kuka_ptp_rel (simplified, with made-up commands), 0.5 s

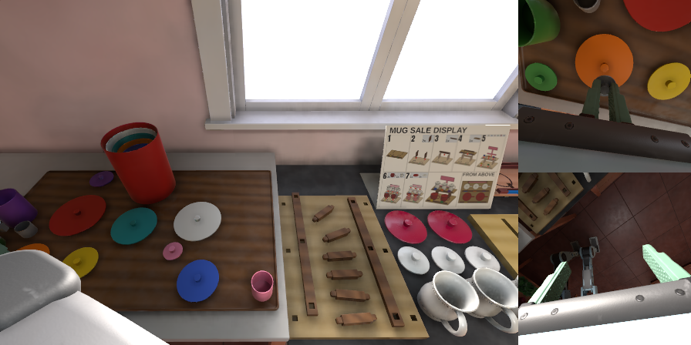R joints 20 118 33 136 123 -83 54, 328 -302 316, 0 0 -100, 1 -100 0, 110. L joints 139 126 -114 109 -103 85 13, 202 639 73, 0 0 -100, 45 -89 0, 14. Torso joints 354. Base. Head 24 44. Camera 207 34 554, 66 29 -69, 41 -91 0

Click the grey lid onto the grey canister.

R: PTP_REL {A1 0.07, A2 -0.06, A3 -0.03, A4 0.06, A5 -0.01, A6 -0.03, A7 0.03}
L: PTP_REL {A1 4.93, A2 -12.35, A3 -3.59, A4 -18.54, A5 4.12, A6 -1.37, A7 9.37}
L: GRIP(10.0)
